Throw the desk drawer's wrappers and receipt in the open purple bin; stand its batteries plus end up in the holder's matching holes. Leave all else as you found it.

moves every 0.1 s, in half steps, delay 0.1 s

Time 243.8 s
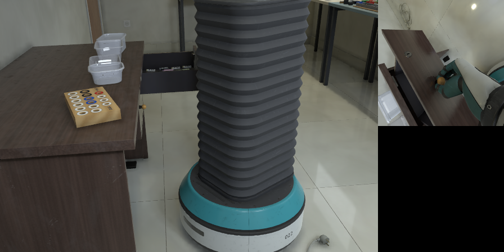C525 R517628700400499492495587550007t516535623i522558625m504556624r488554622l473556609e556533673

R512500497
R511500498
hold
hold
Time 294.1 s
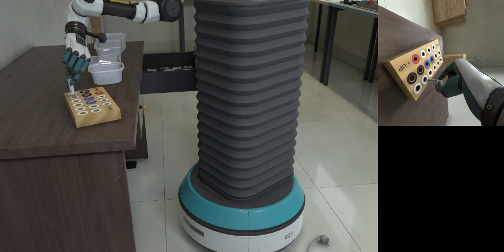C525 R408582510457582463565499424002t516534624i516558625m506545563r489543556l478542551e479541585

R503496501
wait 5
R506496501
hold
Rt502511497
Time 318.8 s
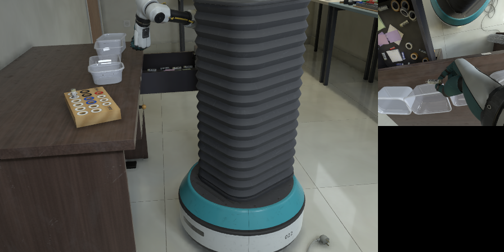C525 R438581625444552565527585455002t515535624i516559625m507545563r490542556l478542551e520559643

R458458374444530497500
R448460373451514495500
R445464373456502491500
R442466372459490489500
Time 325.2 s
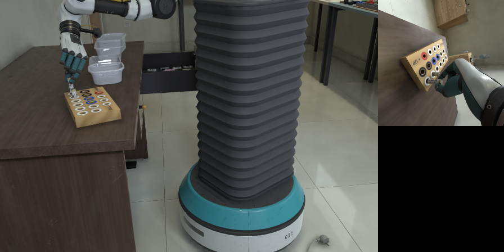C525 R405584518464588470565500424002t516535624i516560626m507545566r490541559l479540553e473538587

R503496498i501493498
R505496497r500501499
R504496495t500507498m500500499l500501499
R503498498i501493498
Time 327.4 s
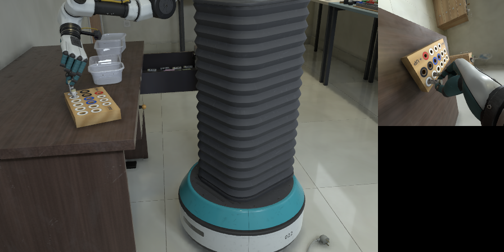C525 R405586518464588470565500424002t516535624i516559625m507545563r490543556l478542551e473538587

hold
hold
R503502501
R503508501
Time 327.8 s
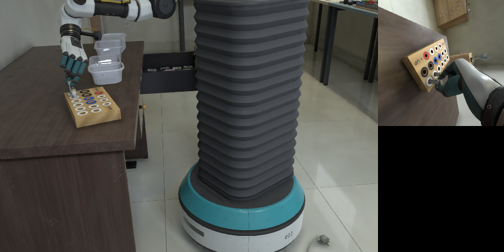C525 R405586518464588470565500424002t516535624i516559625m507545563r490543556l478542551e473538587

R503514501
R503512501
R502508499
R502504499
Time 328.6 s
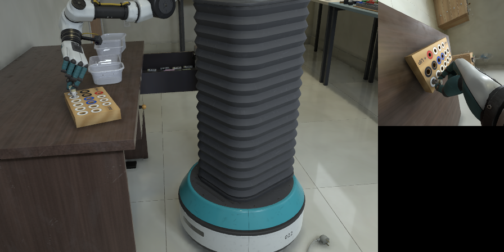C525 R405590518464588470565500424002t516535624i516559625m507545563r490543556l478542551e473538587

Rt501506498i501494498
R503494501t501500500i500499500
R503490501t500498500i500502500
R503484501t500496500i500504500
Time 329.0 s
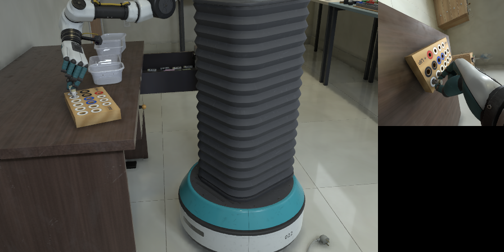C525 R405589518464588470565500424004t516533625i516560625m507545563r490543556l478542551e473538587

R503476501
R503468501i500501500m500500501r500499501l500499501
R502464499t499499500i499500500m500499505r500500503
R502466499i499500500m500499504r500498505l501498505
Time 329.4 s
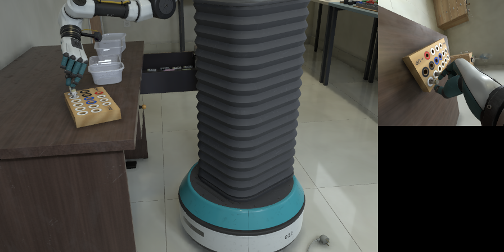C525 R405585518464588470565500424008t516530624i516563625m507545564r490543557l478542551e473538587

R502476499i499501500m500498505r500499503l501499503
R504486499m499500506r500497504l501499505
Rr500498504l500499504
Rm499501504l500499504
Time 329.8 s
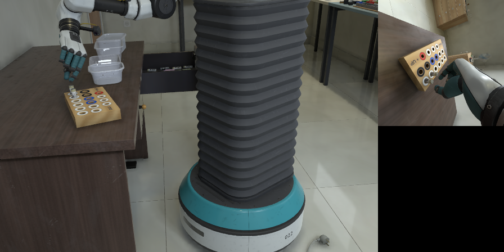C525 R405582518464588470565500424008t515530624i515564625m506543571r490540562l479540556e473538587

Rr500500502
R502482499t500488500i500511500r500500502
R501458497498500501500t500483500i500516500m500500501r500501501
R502444518507510496500
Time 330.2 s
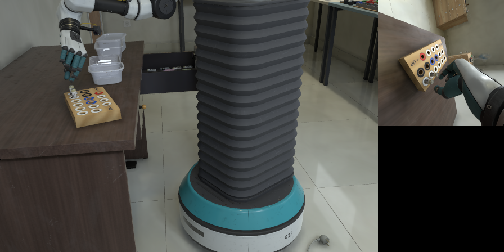C525 R405580518464588470565500424018t515524625i515570626m506543574r490540566l478539559e473538587

R505454554519530482500
R507474589531550471500
R508490608535566469500
R510500614537574473500
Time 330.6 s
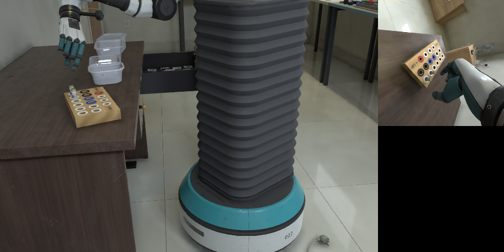C525 R406573530471595489546504411033t515513624i515580625m506543574r490540566l478539559e475541592

R510502614536578475500
R511502613534582479500
R513502612530586484500
R514504614529588490500
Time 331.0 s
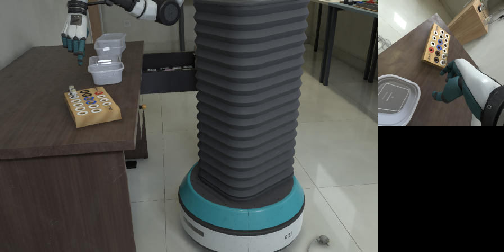C525 R408574554490597522498522402034t515513624i515580625m506543574r490540566l478539559e478547600

R515502615528590495500
R517502614527590501500
R520500612526592506500
R522500611525592512500
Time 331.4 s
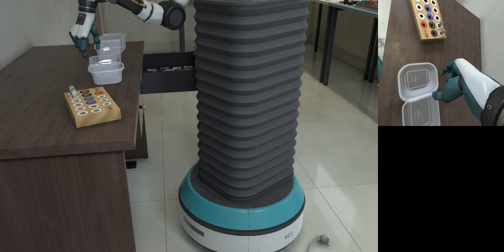C525 R412575580514591540439539431034t515513624i515580625m506543574r490540566l478539559e483552610

R525498611524590518500
R529498613526590524500
R531496614525590529500
R534496610525586534500
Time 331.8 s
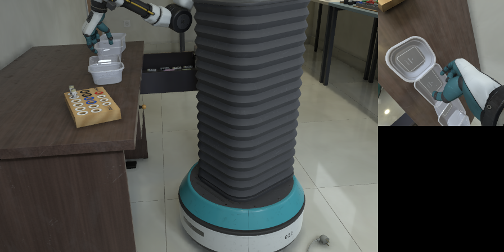C525 R418575602526587541407534486034t515513624i515580625m506543574r490540566l478539559e491556620

R535496612524582539500
R539498611525578544500
R545500612526574545500
R550506613528570549500
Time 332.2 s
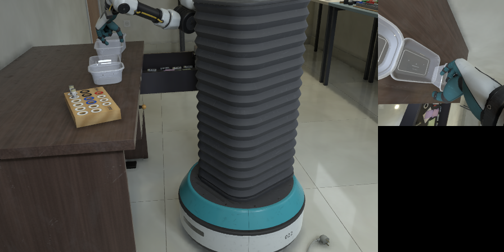C525 R425575623523588541409505540034t515513624i515580625m506543574r490540566l478539559e500558633

R554514615529564550500
R561526618528556549500
R563538617525546544500
R565550618523540540500
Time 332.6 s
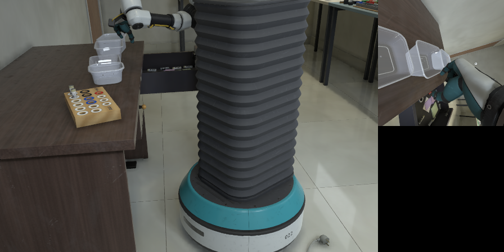C525 R434579644513586549431473567034t515513624i515580625m506543574r490540566l478539559e512556650

R562558613516532535500
R559568612510526532500
R558576613502520528500
R552584612494516526500
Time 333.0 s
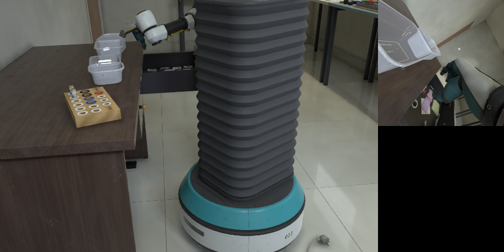C525 R445591667504584555455453576034t515513624i515580625m506543574r490540566l478539559e523548666

R545588609484512523500
R540592608476510521500
R535594605466508521500
R531594600457508519500
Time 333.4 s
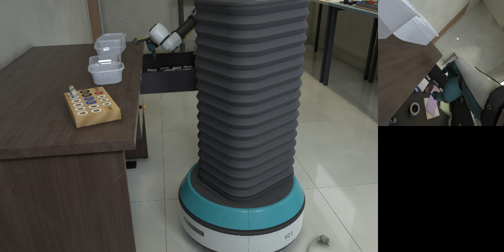C525 R454609688495589545468456584034t515513624i515580625m506543574r490540566l478539559e527537680

R527588593451512517500
R522574579448514516500
R519556564451516514500
R516536545461516510500
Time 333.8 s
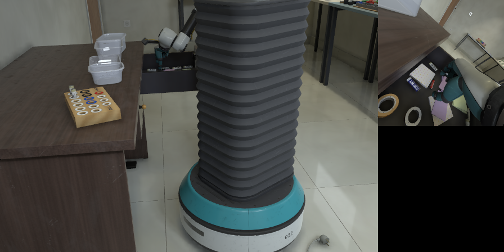C525 R459628706486598511480486597034t515513624i515580625m506543574r490540566l478539559e525526689

R511522531470514506500
R507510517482508505500
R502502506492504503500
hold
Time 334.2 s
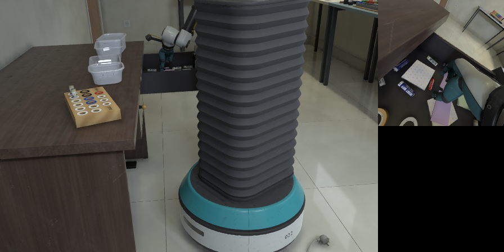C525 R461632710482598498487500599034t515513624i515580625m506543574r490541566l478539559e524523691

hold
R501496497500500500500
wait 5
R498496497
hold
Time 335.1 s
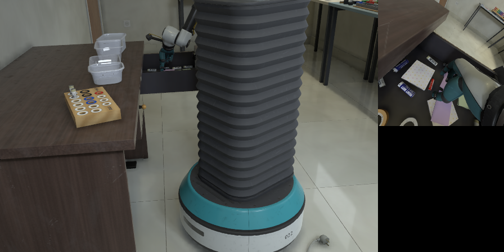C525 R460632710482598498487500599034t515513624i515580625m506543574r490540566l478539559e524523691

hold
R501498497
hold
hold
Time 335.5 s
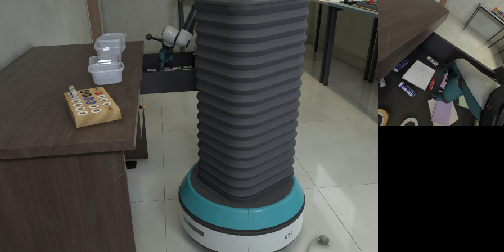C525 R460632710482598498487500599034t515513624i515580625m506543574r490540566l478539559e524523691

R489508495501496497500
R478520493501494497500
R478524493
R488522493
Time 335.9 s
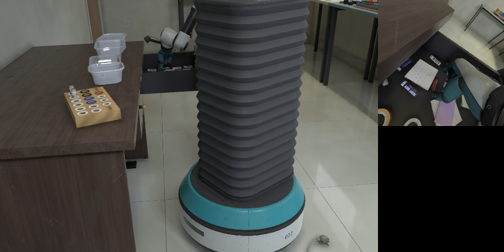C525 R457635709483599497485500599034t515513624i515580625m506543574r490540566l478539559e523528688

R495516496
R498512497
R501506497
hold
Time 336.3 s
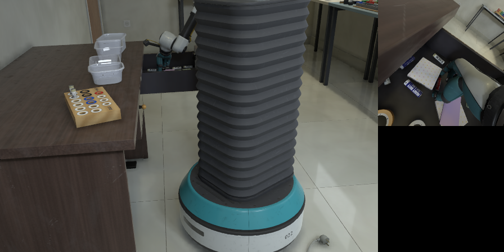C525 R457638709483599497485500599034t515513624i515580625m506543574r490540566l478539559e523531686

hold
Rt500505500i500495500
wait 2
Rt500505500i500495500
Ri500495500
Ri500495500
Rt499500500i500495500
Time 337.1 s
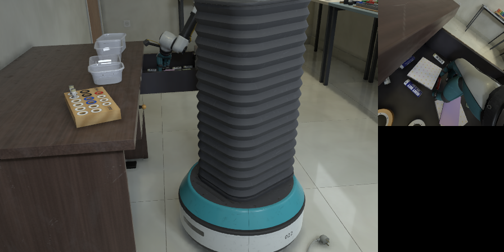C525 R457638709484599497484500599030t516515625i515577626m506543574r490540566l478539559e523531686

Ri500494500
hold
Ri500494500
Ri500493500
hold
Ri500492499
Rt500501500i500491499
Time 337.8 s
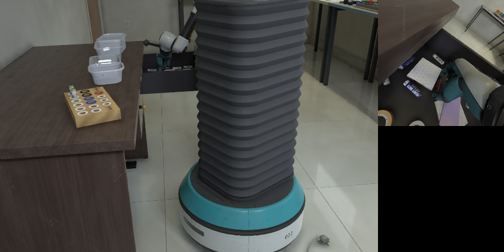C525 R457638709483599498485499599030t515514625i515574626m506543574r490540566l478539559e523531686

Ri500491499
Rt500502500i501496499
Rt500507499i501492498m500500499r500500499
Rt500512499i501489498m500500497r500500497l501500497
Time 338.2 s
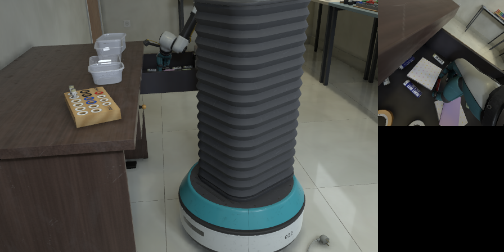C525 R457638709483599498485500599027t515515624i515571625m506543574r490541565l478539559e523531686

Rt500512499i501488498
Rm500500497r500500497
Rt501513498i502487497m500500497r500500497l501501498
Rt500513498m500500497l501501498
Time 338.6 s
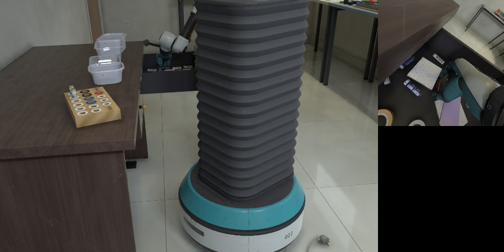C525 R457638709484599497485500599026t515515624i515570625m506543570r490540561l479540555e523531686

Rm500500497r500500497l500501498
hold
R499494498m500500497r499501497l500500498
R499478498
R499462496503490493500t501513498m500500497l500501498
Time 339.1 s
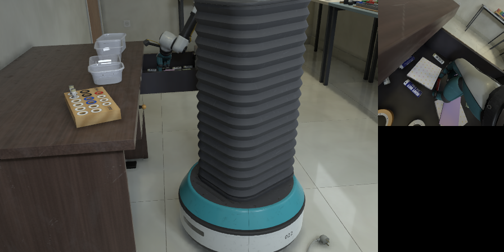C525 R457637709483599497485500599026t515516624i515569625m506543566r490541558l479540553e523530687

R506450491509474477500t501509499i500492498m500501498r500501498
R511452488514456459500t501506499i500495499r500502499
R515464483518442444500m500501501r500501501l500500501
R518476480518434437500i501494499m500500502r500500502
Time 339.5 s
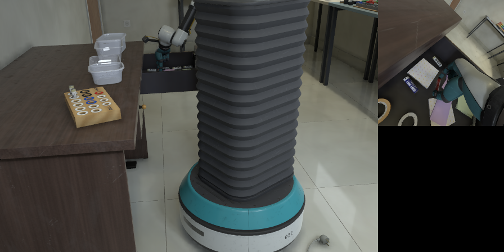C525 R459629708502600502465499594026t515516624i515570625m506544564r490542556l478541552e520520693

R519480478514430432500m500500502
R521480478510430433500t500506500r500500501l501500501
R520478477506430431500m500500501r500500501
R523480477502430428500
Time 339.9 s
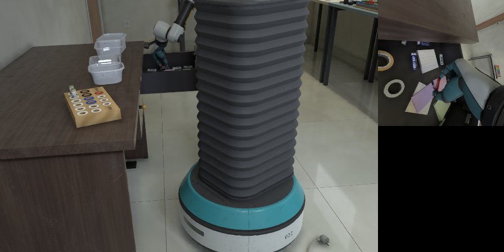C525 R465625705544587523426519565027t515516624i515570625m506544566r490542559l479541553e515517694

R520478477498432429500
R520478477493432430500
R519474475489432430500
R518474473483432429500
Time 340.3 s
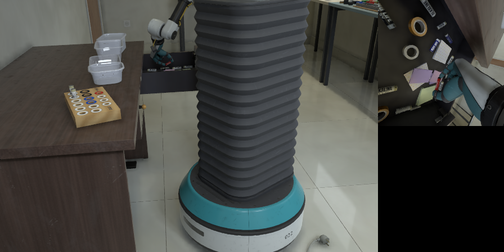C525 R469621702562566543422553533027t515516624i515570625m506544566r490542559l479541553e510517694

R516472474479432430500
R514472474474432430500
R511470473469432434500
R505468472466432436500t501508499i501493499
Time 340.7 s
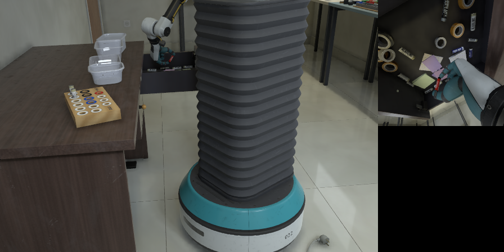C525 R472615698563543565449586491027t515516624i515570625m506544566r490542559l479541553e505516694

R501466473463430438500t501509499i501491499m500500499r500500499
R491466472460430440500t500510499i501490498m500500498r500500498l500500499
R484464470456430443500t500511499i501489498m500501498r500501498l500500498
R477462470453430445500t501512498i502488497m500501498
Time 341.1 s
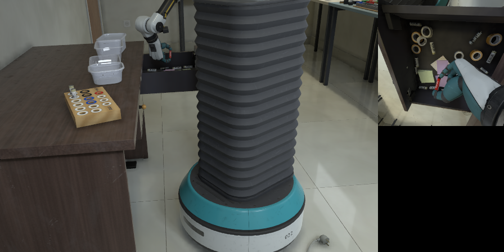C525 R471609692542541581506588453026t515516624i515570626m506544564r490542557l478541552e498514693

R470462470452428448500t501513498r500501499l500501499
R464460469449428450500
R460460466447430454500i501488497m500500499r499500499
R453458467444428456500
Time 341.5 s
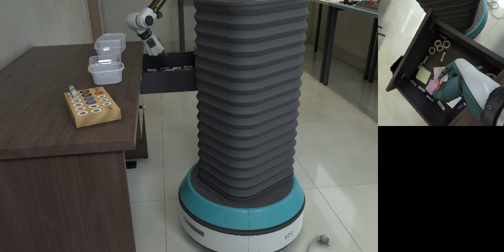C525 R464603687522555581552563443026t515516624i515570626m506545563r490543557l478542551e490511692

R450458466443428459500
R448458465443428462500
R445460465441430467500
R443464466439430471500
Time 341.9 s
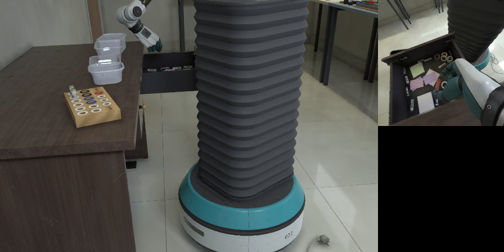C525 R454597680505580560589524461026t515516624i514570625m506545563r489543556l478542551e483507689

R444468468440430476500
R451480470446438481500t500510499i502489498
R460496474455452487500t500509499i502491498
R475512481470468491500t500506499i501494499m500500501
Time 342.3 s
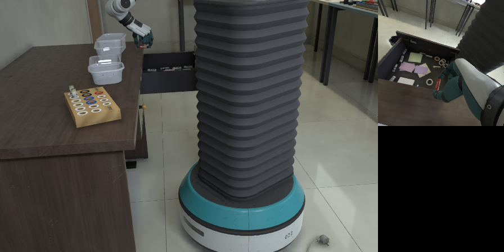C525 R443593673499596527600502498026t515516624i515570626m506545563r489543556l478542551e479508687

R489524491486484497500m500499502r500499501l501499501
R498528497m500499503r500499502l501499502
R502524499
R502518499
